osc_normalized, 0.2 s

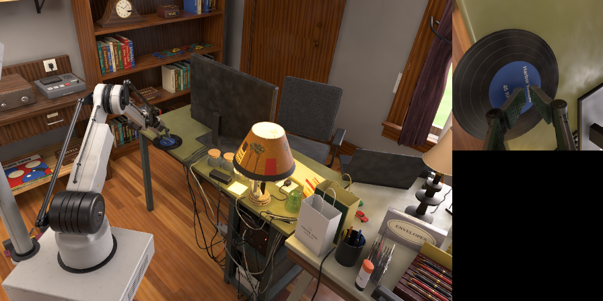R 944 37 32, 44 -31 -84, 70 -48 54, 8. Base. Camera -657 -569 1096, 82 13 -56, 19 -98 5

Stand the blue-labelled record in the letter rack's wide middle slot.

[-0.111, 0.081, 0.029, -0.125, -0.166, -0.001, 0.73, 0.000, 0.000, 0.000]
